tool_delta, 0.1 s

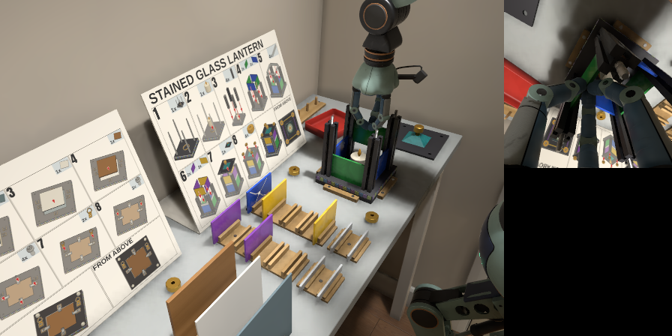R 253 491 849, 3 100 3, -59 4 -81, 0, tips 0 -10 146, 6 4 145, -5 4 146. Base. Camera 1396, -2 58 81, 100 3 0

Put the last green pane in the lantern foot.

R500501530500499500499t500514493i487491491m514490489 B500500500
